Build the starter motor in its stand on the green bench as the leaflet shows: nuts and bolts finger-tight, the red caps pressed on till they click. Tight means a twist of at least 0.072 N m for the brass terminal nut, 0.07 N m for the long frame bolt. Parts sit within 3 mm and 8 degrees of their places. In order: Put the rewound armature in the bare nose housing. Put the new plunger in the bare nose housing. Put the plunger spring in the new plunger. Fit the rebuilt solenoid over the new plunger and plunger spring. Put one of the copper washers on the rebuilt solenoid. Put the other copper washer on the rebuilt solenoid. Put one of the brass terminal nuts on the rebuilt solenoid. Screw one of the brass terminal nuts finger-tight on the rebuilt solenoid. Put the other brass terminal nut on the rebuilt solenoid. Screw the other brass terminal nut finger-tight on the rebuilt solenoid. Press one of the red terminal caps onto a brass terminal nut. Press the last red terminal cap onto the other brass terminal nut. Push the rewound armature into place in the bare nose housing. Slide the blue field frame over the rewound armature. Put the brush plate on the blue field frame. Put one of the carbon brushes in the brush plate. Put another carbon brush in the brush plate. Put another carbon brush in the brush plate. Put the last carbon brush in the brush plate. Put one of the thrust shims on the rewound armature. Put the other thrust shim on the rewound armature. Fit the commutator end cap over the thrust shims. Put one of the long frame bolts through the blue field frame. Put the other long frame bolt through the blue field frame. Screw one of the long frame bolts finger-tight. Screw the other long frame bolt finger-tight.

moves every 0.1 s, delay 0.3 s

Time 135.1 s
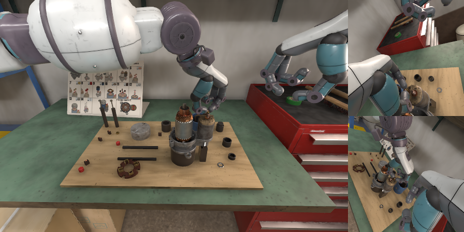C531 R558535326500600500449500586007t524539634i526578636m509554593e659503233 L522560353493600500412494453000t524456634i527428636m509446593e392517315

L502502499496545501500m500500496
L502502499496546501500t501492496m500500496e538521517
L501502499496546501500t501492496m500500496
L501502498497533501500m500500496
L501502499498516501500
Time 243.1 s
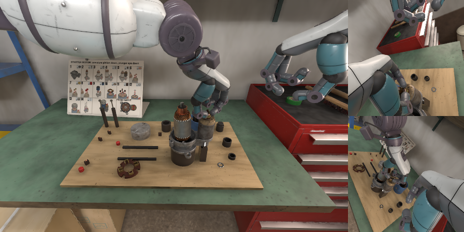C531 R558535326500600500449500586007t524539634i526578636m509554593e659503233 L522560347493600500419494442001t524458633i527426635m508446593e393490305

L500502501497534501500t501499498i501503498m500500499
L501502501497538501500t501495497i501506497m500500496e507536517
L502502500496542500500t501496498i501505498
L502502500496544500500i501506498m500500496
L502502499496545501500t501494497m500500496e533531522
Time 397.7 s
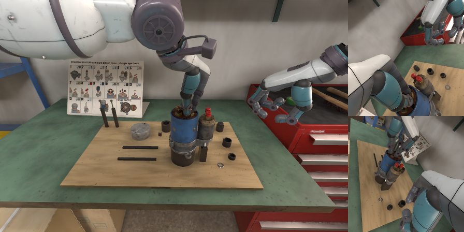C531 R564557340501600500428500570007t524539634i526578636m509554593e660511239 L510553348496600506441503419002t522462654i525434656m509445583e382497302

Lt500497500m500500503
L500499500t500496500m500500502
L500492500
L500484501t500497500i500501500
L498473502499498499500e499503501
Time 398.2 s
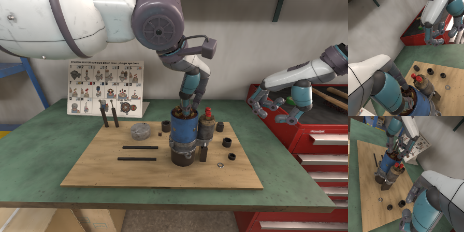C531 R564557340501600500428500570007t524539634i526578636m509554593e660511239 L510553348496600506441503419010t521464653i523422655m509446591e382497302

L495469505499496498500t500498500m500500501e498505501
L488477513498494497500
L482491521498492496500
L475508529497489494500
L471521533497486493500
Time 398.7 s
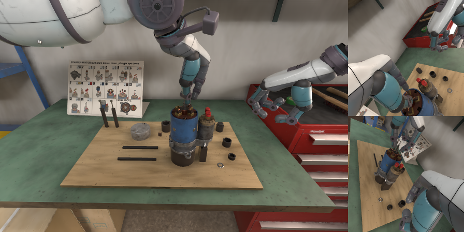C531 R564558340501600500428500570007t524539634i526578636m509554593e660511239 L509542349498600505444503417006t522461653i524423655m509446593e381498301

L469530534497484492500e480523495
L471533532497484491500e481522494
L473535530498484491500e482524495
L474537528499483491500e484526496
L476540527500483491500e485526496
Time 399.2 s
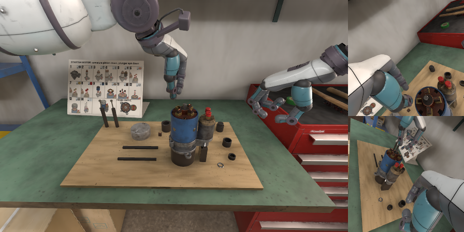C531 R564557340501600500428500570007t524539634i526578636m509554593e660511239 L496549364509600500465503406005t522460653i523423655m509446593e372507299

L477544525500484491500e486527496
L481547521500485492500e489528498
L485547516501487492500e490528498
L491543509501490494500e494525500
L496533504501494497500e497517502
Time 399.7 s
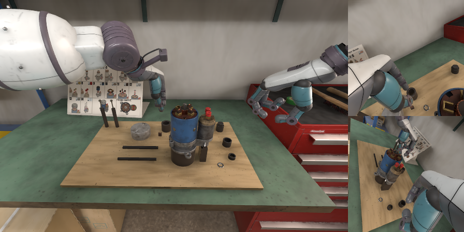C531 R564557340501600500428500570007t524539634i526578636m509554593e660511239 L484569378524597502493504400005t522460653i524423655m509446593e365521297

L499520501501497499500
hold
L500500500
hold
R500500500 L500502500i500501500
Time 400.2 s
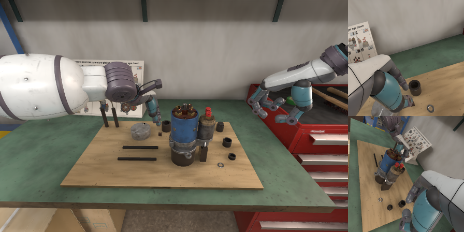C531 R564557340501600500428500570007t524539634i526578636m509554593e660511239 L481586382531595506506505400005t522460653i523423655m509446593e363529297

L500510500
L500519500
L500526499
L500527500e501510502
L500525500
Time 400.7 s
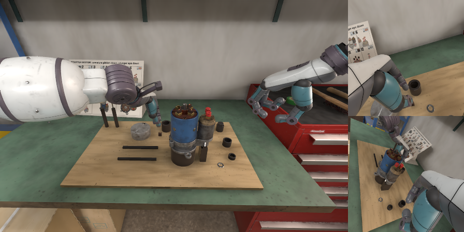C531 R564557340501600500428500570007t524539634i526578636m509554593e660511239 L481588382531595507506505400005t522460653i524424655m509446593e363531298

L500520500
L500515499
L500509500
hold
hold
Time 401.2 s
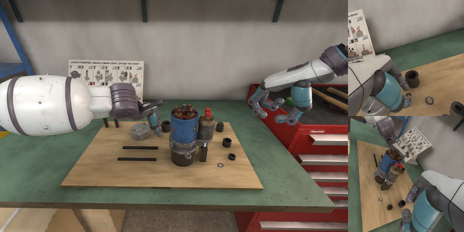C531 R564558340501600500428500570007t524539634i526578636m509554593e660511239 L481600382531595507506505400005t522460653i524424655m509446593e363536299

L500501500t499498500i500503500
Lt500495500i501506500
Li501506500
Lt500494500i501507500
Lt500494500i501506500
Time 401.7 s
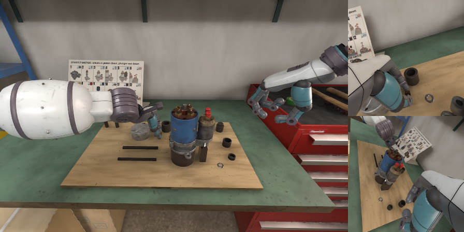C531 R564558340501600500428500570007t524539634i526578636m509554593e660511239 L481602382531595507506505400003t522459654i524427655m509446593e363537299

Lt499498499i500503499
Lt500495498i501506497m500500498
Lt500495498m500501496
hold
Lm500500496
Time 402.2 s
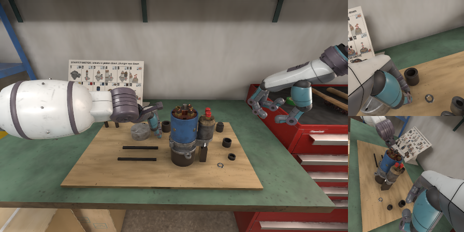C531 R564558340501600500428500570007t524539634i526578636m509554593e660511239 L481602382531595507506505400000t522457654i525433656m509445593e363537299

Li500502499m500500496
hold
Lm500500497
L500500500
L500494500m500499498
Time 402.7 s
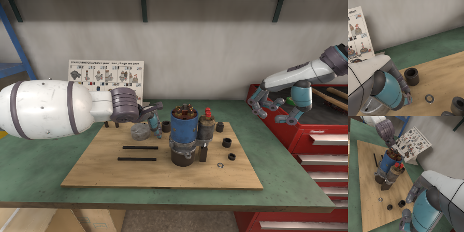C531 R564558340501600500428500570007t524539634i526578636m509554593e660511239 L481602382531595507506505400000t522457654i525434655m509446586e363537299

L500485500
L500469500500501500500t500494498i500501499e498484497
Re500501500 L500457499500503500500i500501499m500500501e498477496
L502448497499507501500t501494498i500501499e497475495
Re501502500 L504446495498511501500e498475494
L507447491498514501500e499475494
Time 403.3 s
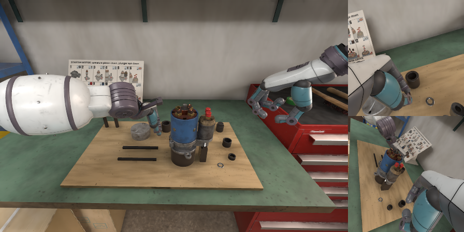C531 R564557340501600500428500570007t524539634i526578636m509554593e660511239 L481593382531595507505505400000t522458654i525434655m509445584e362531297

L511450487498516500500e500479495
L516451482498518500500e503482498
L519455477497519501500e505482500
L522458473497518501500
L525462471498517501500t501492498i500501499
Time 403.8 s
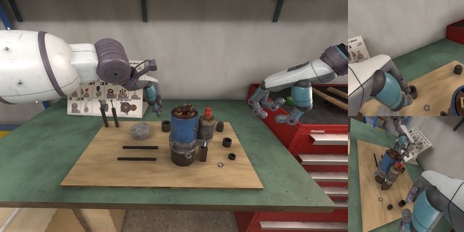C531 R564557340501600500428500570007t524539634i526578636m509554593e660511239 L485567377530595498483503401000t522458654i525435655m509445585e362520295

L526467469498516501500i500501499
L525472470498514501500i500501499m500500499
L520486477498510501500i500501499
L514501484499506501500i500501499e506497504
L507513492499503500500e500502501
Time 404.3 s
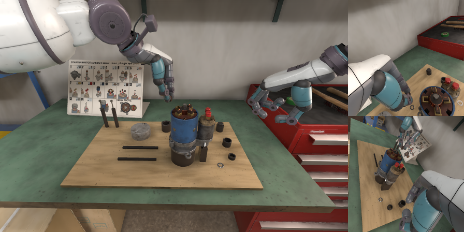C531 R564558340501600500428500570007t524539634i526578636m509554593e660511239 L496547362525596487455499411000t522458654i525435655m509445585e367513297

L502516497t501493498i500500499
L499511500i500500499m500500501
Li500500499
L500501500i500500499
hold
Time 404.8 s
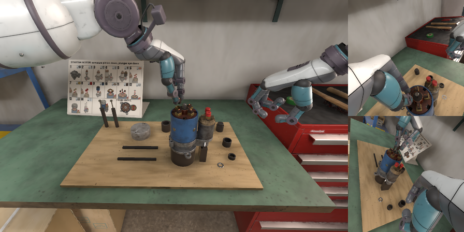C531 R564557340501600500428500570007t524539634i526578636m509554593e660511239 L501549356523596483448498415000t522458654i525435655m509445584e368514298

hold
hold
L500501501
L500501502501500499500
L501502501
L501502499
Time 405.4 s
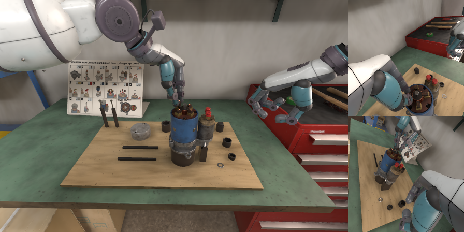C531 R564557340501600500428500570007t524539634i526578636m509554593e660511239 L501550356523596483448498415000t522458654i525435655m509445585e368514298

L502502499
hold
hold
hold
L499500500500503500500
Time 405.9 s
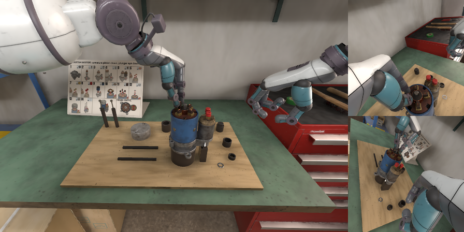C531 R564557340501600500428500570007t524539634i526578636m509554593e660511239 L501551356524596484448499415000t522458654i525435655m509445585e368515298

L500500500500507499500
L500502501
L500503501500502500500
hold
L501501500
hold
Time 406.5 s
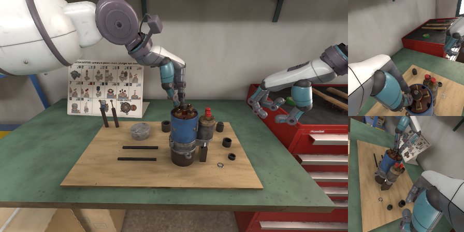C531 R564558340501600500428500570007t524539634i526578636m509554593e660511239 L501551357524596483443499418000t522458654i525435655m509445585e368517299

hold
hold
L500501500
L500502500
L500502500
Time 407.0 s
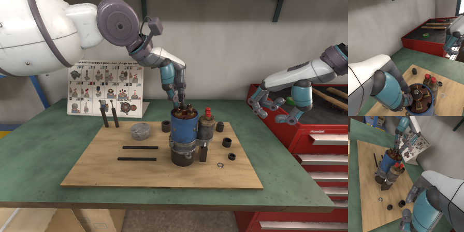C531 R564557340501600500428500570007t524539634i526578636m509554593e660511239 L501552357524596483443499418000t522458653i525435655m509445585e368517299

L500502500
L500502500
hold
hold
hold
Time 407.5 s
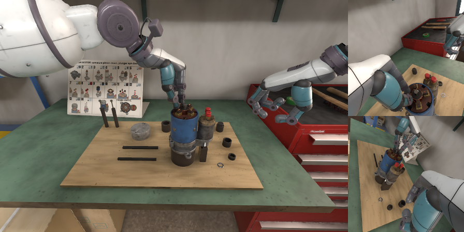C531 R564557340501600500428500570007t524539634i526578636m509554593e660511239 L501553357524596483443499418000t522458653i525435655m509445585e368517299

Lt501497499
Lt501500500
Lt500501500i500499500
Li500498501
Li500496501
Lt500500499i499496501
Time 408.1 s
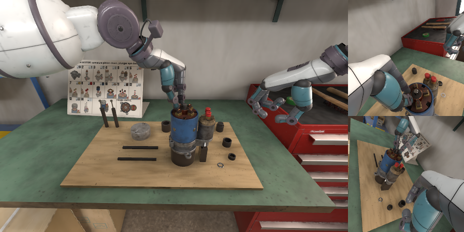C531 R564558340501600500428500570007t524539634i526578636m509554593e660511239 L501553357524596483443499418000t522460654i525436655m509445585e368517299

Lt500504499i499492501
Lt500507499i498486500m500500504
Lt499506500i497482501m500500506
Lt499501500i498490499m500500506
Lt500498500i500500499m500500503
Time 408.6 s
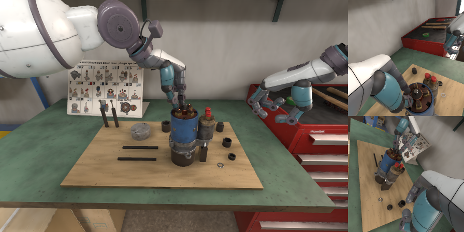C531 R564558340501600500428500570007t524539634i526578636m509554593e660511239 L501553357524596483443499418004t522463653i525433656m509445585e368517299

Lt500497500m500500502
L500497500t500497500
L500490500t500497500
L500481500t500497500m500500501e501490498
L500474500t500497500e503486498
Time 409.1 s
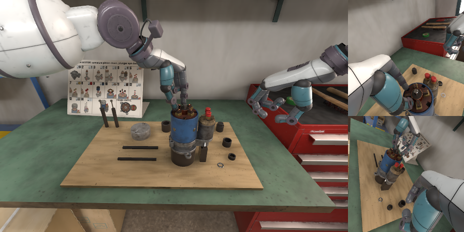C531 R564558340501600500428500570007t524539634i526578636m509554593e660511239 L501553357524596483443499418010t522465653i523423655m509445592e368517299

L500476500
hold
hold
L499501501
hold
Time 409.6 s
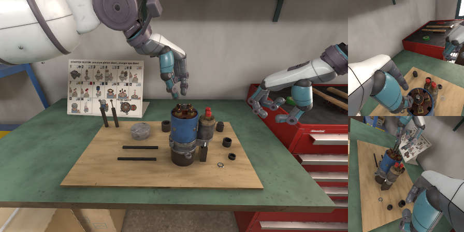C531 R564557340501600500428500570007t524539634i526578636m509554593e660511240 L501543357524596483443499418006t522461653i523423655m509445593e369512299

L500499500
hold
L501499500
hold
hold
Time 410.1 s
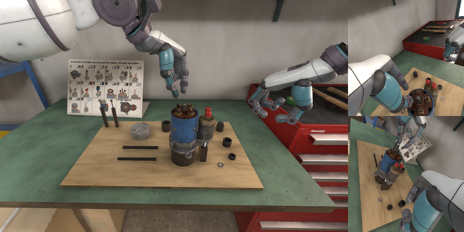C531 R564557340501600500428500570007t524539634i526578636m509554593e660511239 L501543357524596483443499418006t522461653i523423655m509445593e369512298

hold
Lt500501501i500498501
Lt499512503i498485503
Lt499531503i498466502
Lt500541500i498456497
Lt501540496i500464495
hold
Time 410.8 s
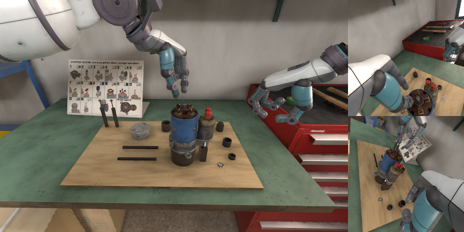C531 R564557340501600500428500570007t524539634i526578636m509554593e660511239 L501542357524596483443499418018t521468655i522413658m509445593e369512299

hold
hold
hold
hold
L498508507501504501500t500498501i500503501
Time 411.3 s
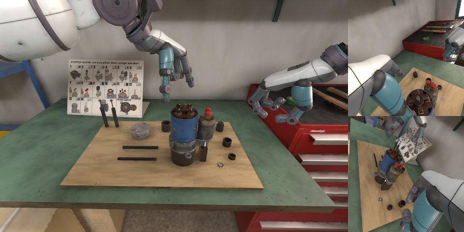C531 R564557340501600500428500570007t524539634i526578636m509554593e660511239 L501542357524596483443499418084t522513652i522372653m509445593e369512299

L496517514501508502500t500494501i500507501
L494526520502512503500t500491501i500510501
L494529521503515503500t500489501i500510500
L495530520503517503500t500490501i500509500e506520510
L496529517503518503500i500510500e509518511
L496528514504518503500t499497498i499510499e508518510
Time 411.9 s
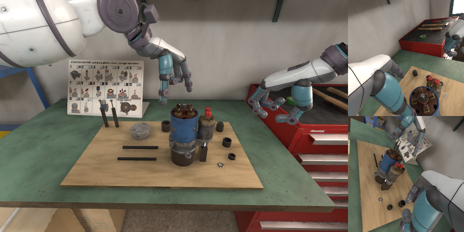C531 R564557340501600500428500570007t524539634i526578636m509554593e660511239 L500550362518597482433499426073t522507653i522382655m509445593e371519302

L497528513504518503500t499499498i500511493
L497527512504517502500t499495499i501510488
L498529510504517502500t500492500i503509484
L498529509505517502500t501491498i503509487
L499529507504518502500t501490493i502509493e508517507
